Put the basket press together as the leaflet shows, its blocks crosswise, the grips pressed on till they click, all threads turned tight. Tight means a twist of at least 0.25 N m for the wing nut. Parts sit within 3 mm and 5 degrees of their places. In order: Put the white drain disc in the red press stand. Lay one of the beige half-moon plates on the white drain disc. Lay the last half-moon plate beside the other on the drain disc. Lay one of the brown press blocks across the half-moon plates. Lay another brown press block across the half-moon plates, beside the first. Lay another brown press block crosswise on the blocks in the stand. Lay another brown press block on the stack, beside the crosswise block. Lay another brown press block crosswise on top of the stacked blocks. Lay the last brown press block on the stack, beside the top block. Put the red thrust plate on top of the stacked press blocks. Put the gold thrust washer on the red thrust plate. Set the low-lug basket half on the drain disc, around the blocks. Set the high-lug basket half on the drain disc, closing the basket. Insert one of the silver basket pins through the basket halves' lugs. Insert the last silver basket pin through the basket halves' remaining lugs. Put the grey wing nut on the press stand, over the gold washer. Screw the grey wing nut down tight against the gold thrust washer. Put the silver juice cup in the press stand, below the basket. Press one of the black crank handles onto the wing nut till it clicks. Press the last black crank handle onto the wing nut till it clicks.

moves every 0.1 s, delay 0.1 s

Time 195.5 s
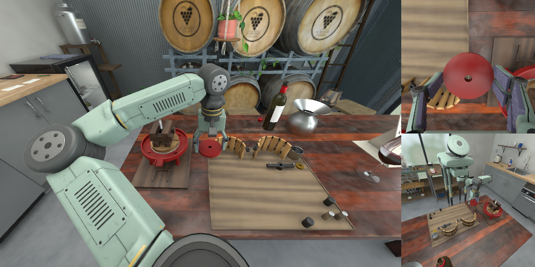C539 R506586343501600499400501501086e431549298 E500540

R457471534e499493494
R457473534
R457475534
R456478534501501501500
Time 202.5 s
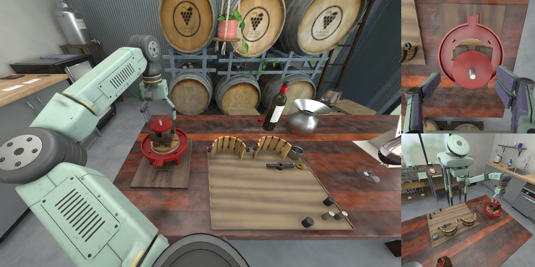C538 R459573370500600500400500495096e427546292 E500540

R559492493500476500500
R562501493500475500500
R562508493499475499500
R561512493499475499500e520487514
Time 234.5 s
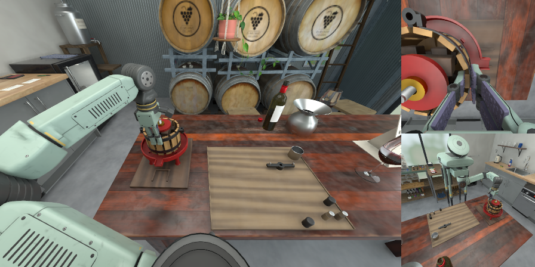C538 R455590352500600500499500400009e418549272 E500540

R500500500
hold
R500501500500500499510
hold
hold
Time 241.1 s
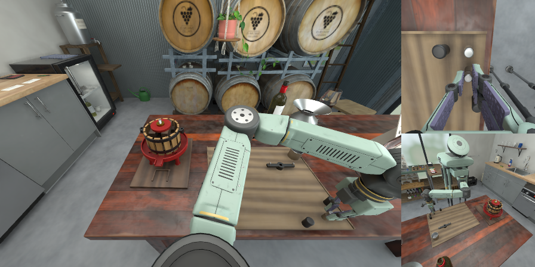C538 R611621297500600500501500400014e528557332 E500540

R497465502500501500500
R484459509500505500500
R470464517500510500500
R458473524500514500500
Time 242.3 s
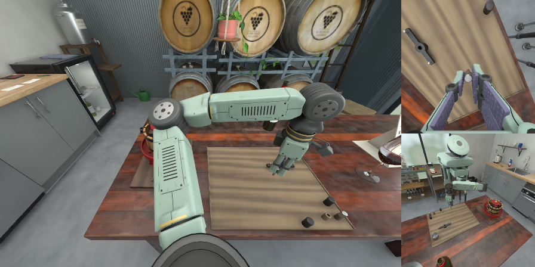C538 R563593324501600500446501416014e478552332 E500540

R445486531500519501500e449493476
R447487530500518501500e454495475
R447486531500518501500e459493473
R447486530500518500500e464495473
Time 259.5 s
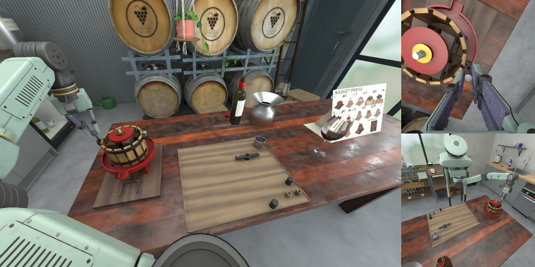C538 R396577351500600500419500441013e417547269 E500540

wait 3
R500501499
R500503499
R500504500
R500504500
R500505500
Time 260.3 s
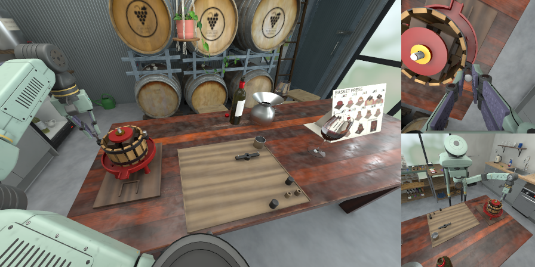C538 R396578350500600500419500441013e417548268 E500540

R500505500
R500505500
R500505500
R500505500
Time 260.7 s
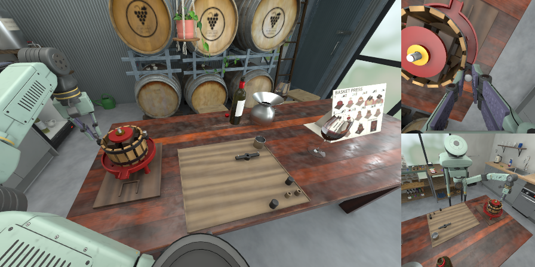C538 R396580350500600500419500441013e416549268 E500540

R500505500
R500505500
R500505500
R500505500
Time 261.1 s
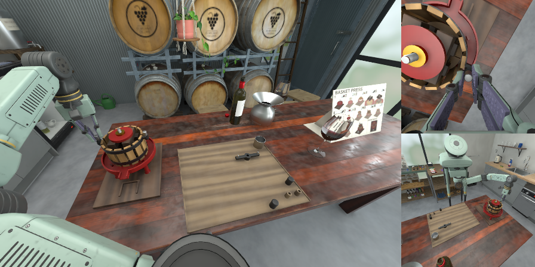C538 R396582351500600500419500441013e416550267 E500540

R500505500
R500504500
R500502500
R500500500
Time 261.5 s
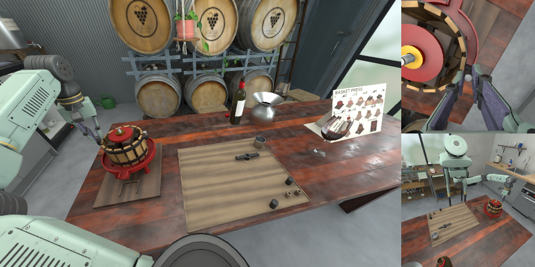C538 R396584351500600500419500441013e416551267 E500540

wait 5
R500500500500500500511
hold
hold
hold
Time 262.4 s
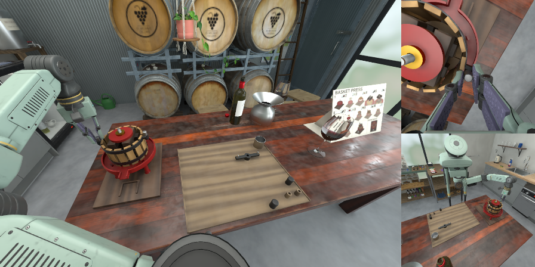C538 R396584351500600500419500441019e416551267 E500540

R499495500
R499478500
R506465500500499500500
R522465502500495500500
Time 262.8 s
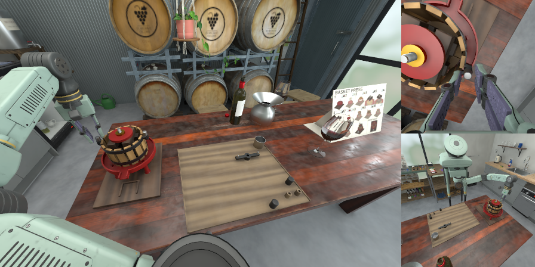C539 R396580350500600500419500441024e417549268 E500540

R538472504499492500500
R552479505499490500500
R561486505500488500500
R563493505500487499500
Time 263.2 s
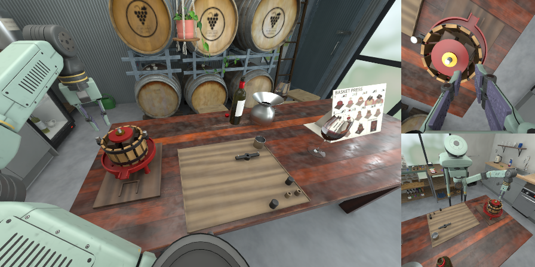C538 R410567352500600500425500433025e420542269 E500540

R562500505500487499503
R562508505499487499500
R563515506500488499516e506494509
R560519505500488499500
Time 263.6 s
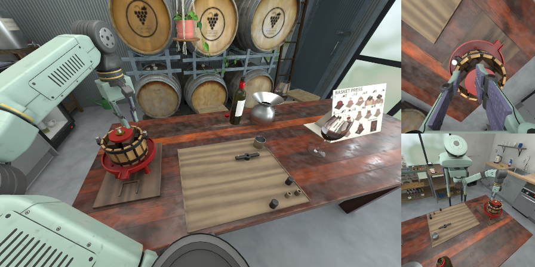C538 R437567354499600500440499420027e422539272 E500540

R560522505500488499515
R560523505500488499500
R560523505500488499500e507506526
R560523505500488499500e509510531
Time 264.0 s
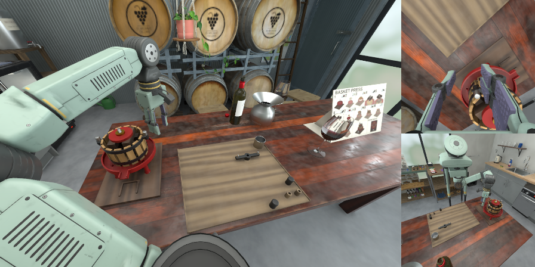C538 R462576357499600500454499411046e425536278 E500540

R560523506500488499500e513507533
R558522506500488499500e514511535
R560522505500488499500e518511538
R558523505500488499500e522505534
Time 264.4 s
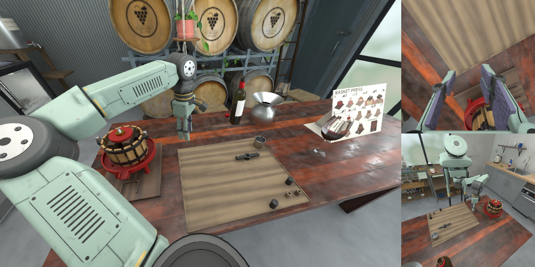C538 R488585359499600500471499404046e430540292 E500540

R560523505500488499500e526511539
R560522505500488500500e529515540
R559523505500488500500e533510537
R558522505501488499500
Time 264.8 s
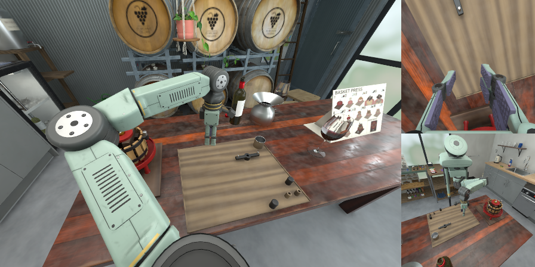C538 R513595361500600499489499401046e441544309 E500540

R560522506501488499500
R559522506501488500500
R557522505501488500500
R551519504501489499500
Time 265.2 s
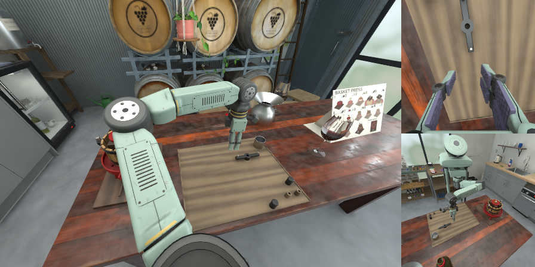C538 R538605364499600499506499400046e459546322 E500540

R541515504500492499500
R528511504500494499500
R518507503501496499500
R508503501
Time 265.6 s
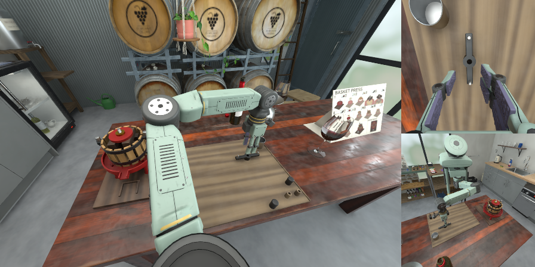C538 R557612365499600499519499402046e474548330 E500540

hold
R500500500
hold
R500504500
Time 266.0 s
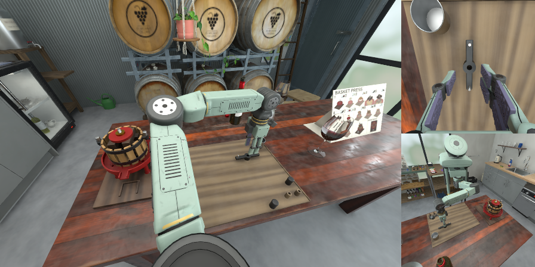C538 R559612366500600500521500402046e475548330 E500540

R500517498
R499529497
R499530498
R500524499
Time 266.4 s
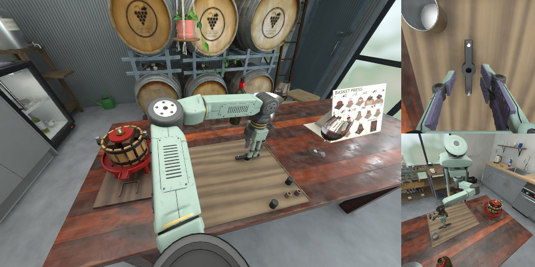C538 R559619365500600500521500402046e475551331 E500540

R501517500
R500511500
hold
hold
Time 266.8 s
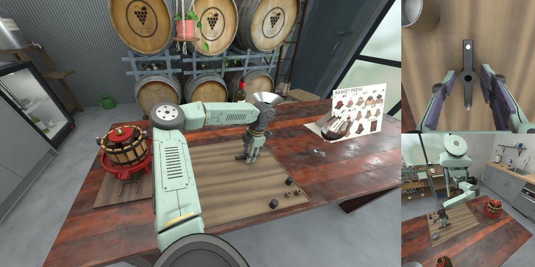C538 R559627365500600500521500402046e475555332 E500540

R500500500500500500473
hold
hold
hold
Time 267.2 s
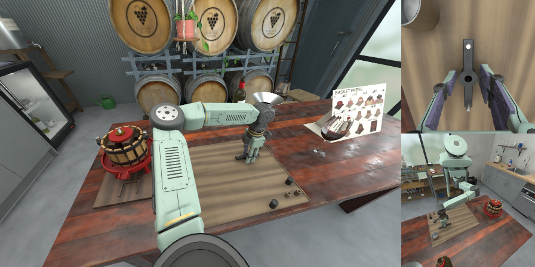C538 R559627365500600500521500402039e475555332 E500540

hold
hold
hold
hold
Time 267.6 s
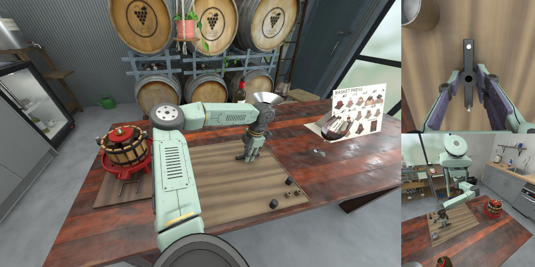C538 R559627365500600500521500402030e475555332 E500540

hold
hold
R500483500
R499466500
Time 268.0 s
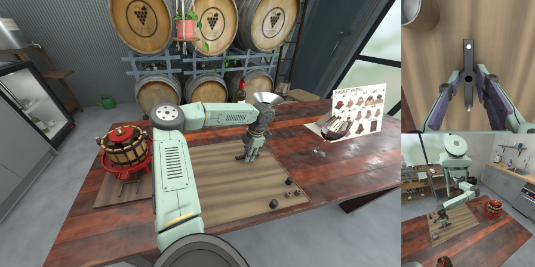C538 R558627365500600500521500402029e475555332 E500540

R489453499500499500500
R477452498500498500500e481487489
R461460496500496500500e467496486
R449472495499494500500e458498481
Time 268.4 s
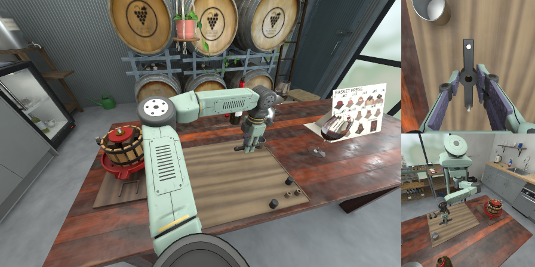C538 R552608364501600500523500403029e470548329 E500540

R444479494499493500500
R442480494500493501500
R442479494500493501500
R443479494499494501500
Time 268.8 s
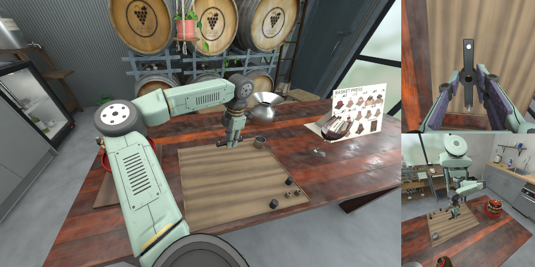C538 R528599361500600501532501405029e452546318 E500540

R442479494499494500500
R442479494499493500500
R443480494500493501500
R443480494500493501500
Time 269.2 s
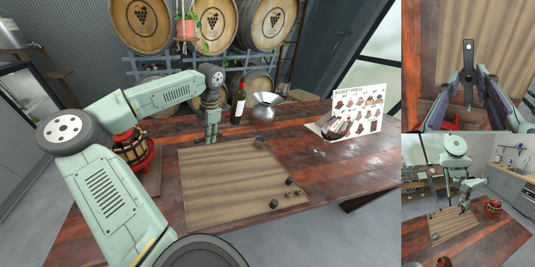C538 R505590359501600500541500409029e437544304 E500540

R441479494500493501500
R442478494499493500500
R443479495499494500500e485493466
R443480495500494500500e488491467
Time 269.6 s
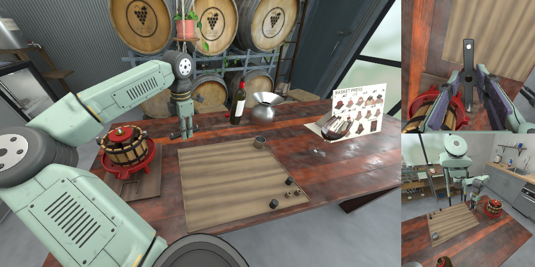C538 R480581356501600500550500413029e427543289 E500540

R442480494500493501500
R442480494500493501500
R443483494500493501500
R441486494500493501500
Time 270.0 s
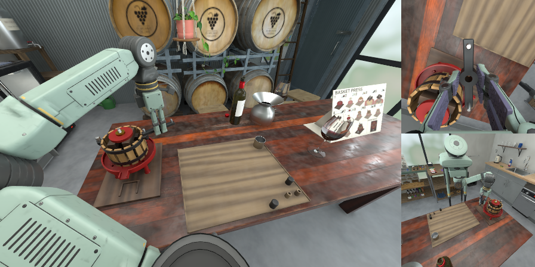C538 R456573353500600500558500419029e422541276 E500540

R442488494500494500500
R441488494500493500500
R449489495500494501500
R456490495500495501500
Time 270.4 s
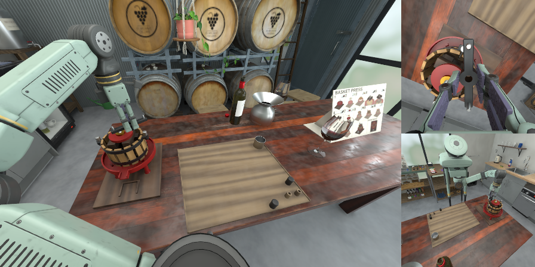C538 R431568350501600500566499425029e420541268 E500540

R468493497500496501500
R479495498
R490497499500499501500
hold
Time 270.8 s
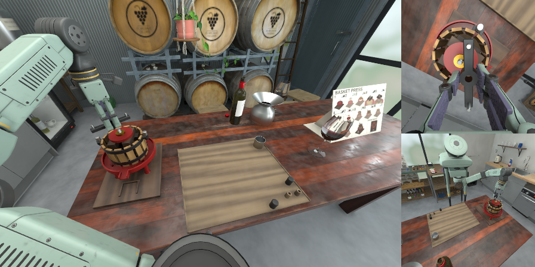C538 R419565349500600500569500428029e420541266 E500540

hold
hold
R500507511
R499513520
R499515518
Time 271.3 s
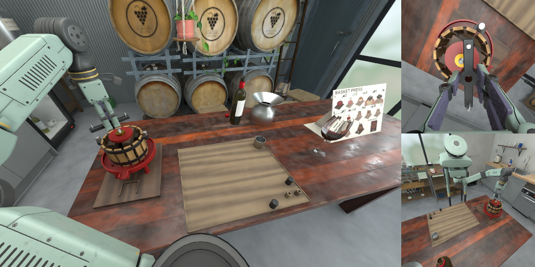C538 R419566351500600500569500428029e420541268 E500540

R500511508
R500505501
hold
R500499500500500499500
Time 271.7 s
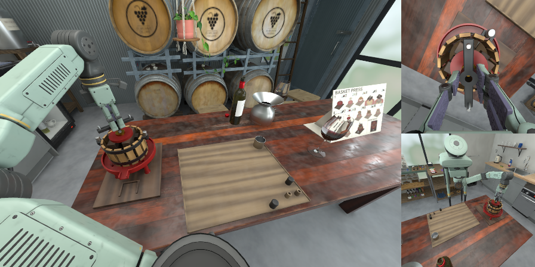C538 R418571355500600500569500428029e420543271 E500540

hold
hold
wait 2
R501500499
R502502499
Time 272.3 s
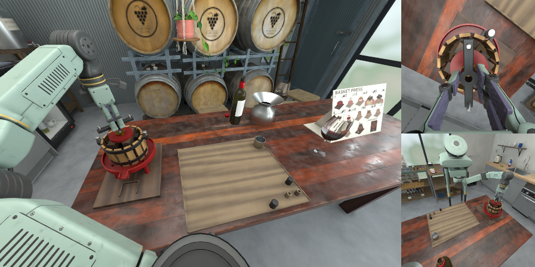C538 R418571355501600500569499428029e419544271 E500540

R501503500
R500504500
R500505500
R500505500
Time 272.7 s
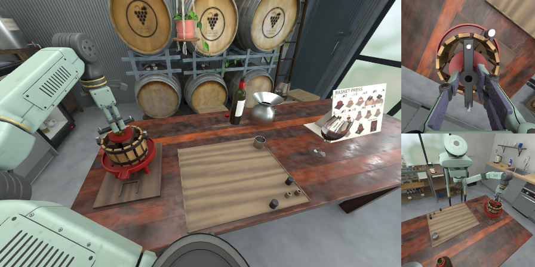C538 R418573355501600500569500428029e419544271 E500540

R500499500
R501499500
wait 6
R501500500500503500500
R501500500500519500500
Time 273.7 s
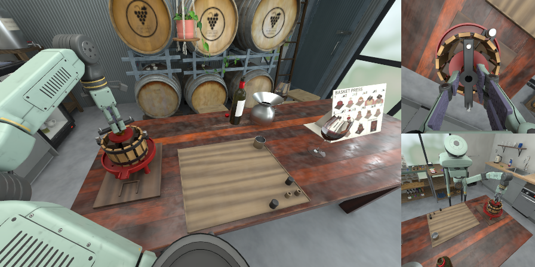C538 R418573355501600500569500428029e419544271 E500540

R502500500500537500500e501498501
R502500500500546500500e502495500
R502500500500548500500
R502500500500547500500
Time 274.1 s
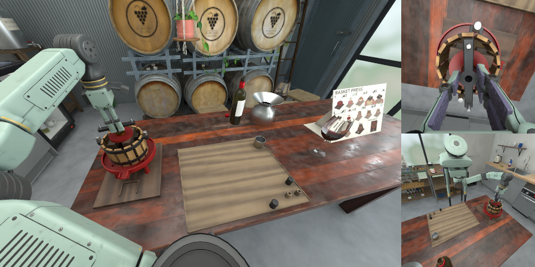C538 R419573355500600500532499405029e419544271 E500540

R502500500500548500500e501497499
R502500500500549500500
R502500500500548500500
R502500500500549500500e500500500
